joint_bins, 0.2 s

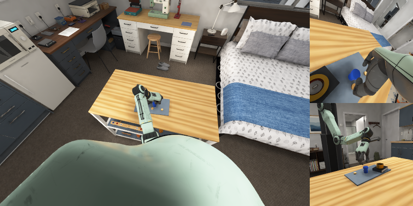R joints -47 21 84 -38 -101 80, 543 325 77, -1 -1 -100, 75 -66 0, 30, tips 22 23 129, 22 90 131, 8 52 90, -14 48 80. Torso joints 695. Camera 102 56 884, 46 28 -84, 53 -85 1

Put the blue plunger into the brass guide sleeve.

128 128 126 129 130 128 66 128 128 128 128 128 128 128 128 128 128 128 128 128
